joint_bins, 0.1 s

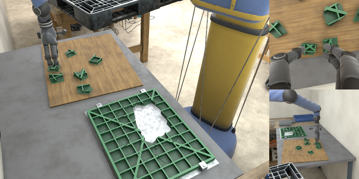R joints 90 61 -113 88 -67 1 66, 746 -569 83, 0 1 -100, 63 78 0, 58, tips 0 -41 177, 15 40 178, -15 40 178. Torso joints 873. Base. Camera 1216 430 754, -55 -52 -65, -68 73 0

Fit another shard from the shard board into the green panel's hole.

127 128 128 125 129 129 127 97 128 128 128 128 128 128 128 128 128 128 128 128 128
